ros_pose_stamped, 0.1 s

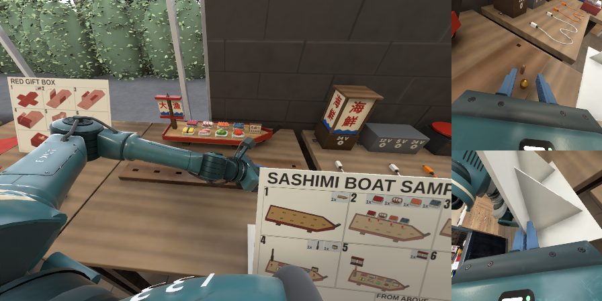R 337 -363 907, -47 77 -44, 83 21 -51, 3. L 494 21 818, 56 -66 -50, -77 -64 0, 40. Base. Head 20 40. Camera 110 29 1218, 73 26 -64, 34 -94 0
right_pose: {position: {x: 0.3369, y: -0.3630, z: 0.9068}, orientation: {x: -0.618, y: -0.581, z: -0.111, w: 0.518}}
right_gripper: {position: 0.0028}
left_pose: {position: {x: 0.4942, y: 0.0211, z: 0.8179}, orientation: {x: 0.784, y: -0.367, z: 0.455, w: 0.211}}
left_gripper: {position: 0.0404}
base: {forward: 0.0000, left: 0.0000, turn_left: 0.000}
head: {pan: 0.346, tilt: 0.691}

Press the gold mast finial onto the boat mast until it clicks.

right_pose: {position: {x: 0.3367, y: -0.3630, z: 0.9074}, orientation: {x: -0.616, y: -0.580, z: -0.111, w: 0.521}}
right_gripper: {position: 0.0004}
left_pose: {position: {x: 0.4941, y: 0.0206, z: 0.8027}, orientation: {x: 0.784, y: -0.366, z: 0.455, w: 0.210}}
base: {forward: -0.0001, left: 0.0000, turn_left: 0.000}
head: {pan: 0.345, tilt: 0.690}
